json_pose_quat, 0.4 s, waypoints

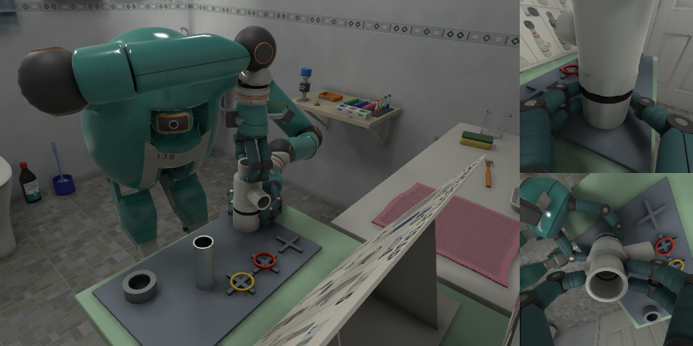R 481 -18 930, -2 -1 -100, 96 -30 -2, 44, tips 0 -31 130, 12 30 131, -12 30 131. L 478 -14 831, 53 -82 -20, -84 -55 1, 50, tips 0 34 145, 12 -34 146, -12 -34 146. Camera 966 -380 1254, -69 55 -47, 61 79 4
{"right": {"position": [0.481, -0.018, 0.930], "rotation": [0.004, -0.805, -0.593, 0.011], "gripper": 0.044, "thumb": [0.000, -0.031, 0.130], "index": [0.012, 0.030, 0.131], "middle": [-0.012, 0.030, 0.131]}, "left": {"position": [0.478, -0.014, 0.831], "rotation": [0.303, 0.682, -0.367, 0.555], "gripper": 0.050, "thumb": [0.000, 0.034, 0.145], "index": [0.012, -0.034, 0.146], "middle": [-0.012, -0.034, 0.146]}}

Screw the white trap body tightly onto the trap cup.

{"right": {"position": [0.482, -0.019, 0.931], "rotation": [0.004, -0.683, -0.731, 0.007], "gripper": 0.034, "thumb": [0.000, -0.029, 0.130], "index": [0.012, 0.023, 0.131], "middle": [-0.012, 0.022, 0.131]}, "left": {"position": [0.478, -0.014, 0.829], "rotation": [0.303, 0.684, -0.367, 0.553], "gripper": 0.036, "thumb": [0.000, 0.000, 0.134], "index": [0.012, -0.006, 0.138], "middle": [-0.012, -0.006, 0.138]}}
